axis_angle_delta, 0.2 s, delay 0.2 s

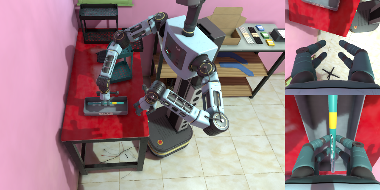R 526 -100 68, 0 0 -100, 40 92 0, 8, tips 19 -11 129, 19 13 130, -19 13 130, -19 -11 130. L 418 209 337, 13 -23 -96, -98 11 -16, 30, tips 18 23 131, 19 -23 131, -19 -23 131, -19 23 131. Base. Camera 741 726 1266, -32 -52 -79, -89 45 6

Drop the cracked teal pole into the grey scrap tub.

right position: 0.0 0.1 -4.4; rotation: -0.12 -0.99 0.06 0.6; gripper: 0.0; thumb: 0.0 2.2 -1.2; index: -0.1 -3.5 -2.2; middle: -0.1 -3.4 -2.2; ring: -0.1 3.2 -2.1
left position: 0.0 0.0 0.0; index: 0.0 0.0 0.0; middle: 0.0 0.0 0.0; ring: 0.0 0.1 0.0
base: 0.0 0.0 0.0
